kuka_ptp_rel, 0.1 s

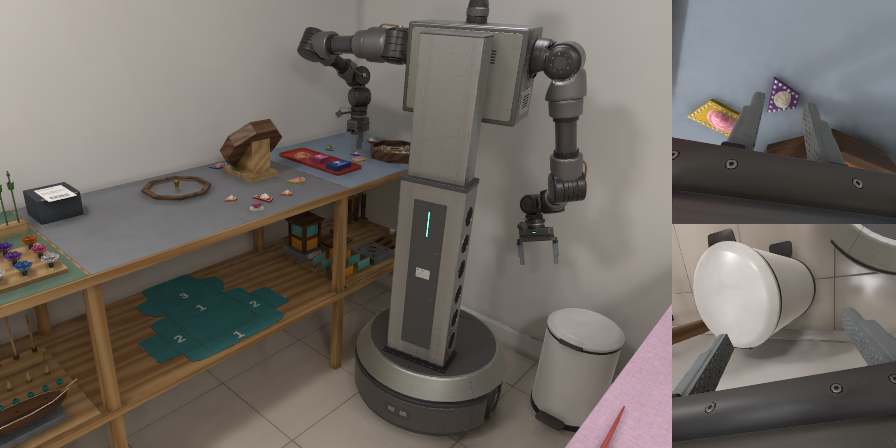R joints 1 13 -24 70 -45 -88 74, 259 -278 534, -29 -31 -90, 8 93 -35, 110. L joints 76 83 -111 117 -59 -16 30, 296 514 816, 0 0 -100, 100 1 0, 39. Torso joints 766. Base. Camera -1621 -518 1423, 79 46 -40, 52 -86 3

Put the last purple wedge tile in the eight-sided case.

R: PTP_REL {A1 -0.04, A2 -0.02, A3 0.12, A4 0.09, A5 -0.09, A6 -0.09, A7 -0.01}
L: PTP_REL {A1 2.95, A2 -0.56, A3 -4.56, A4 -0.41, A5 1.95, A6 -0.22, A7 -0.26}
L: GRIP(35.6)
